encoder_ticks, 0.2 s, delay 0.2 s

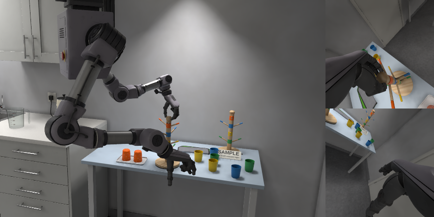R joints -37 13 121 2 -37 -5, 303 -328 1045, 17 -17 -97, 97 22 14, 96, tips 15 -12 123, 26 105 124, 5 106 125, -11 40 66, -27 37 59. L joints 31 10 75 29 -92 -53, 573 301 1118, -12 18 -98, -58 79 21, 30, tips 15 -24 124, 22 -69 125, 5 -69 125, -12 -43 55, -28 -40 51. Torso joints 746. Base. Camera -251 -1255 1568, 44 87 -22, 90 -44 3
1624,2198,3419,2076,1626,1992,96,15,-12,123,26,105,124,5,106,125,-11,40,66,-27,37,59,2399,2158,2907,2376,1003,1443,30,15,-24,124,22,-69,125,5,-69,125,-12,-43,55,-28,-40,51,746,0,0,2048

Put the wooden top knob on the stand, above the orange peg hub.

1622,2198,3420,2075,1626,1993,96,15,-12,123,26,105,124,5,106,125,-11,40,66,-27,37,59,2539,2139,2671,2388,830,828,15,18,-41,120,21,-59,123,5,-59,122,-12,-44,55,-27,-39,51,746,0,0,2048
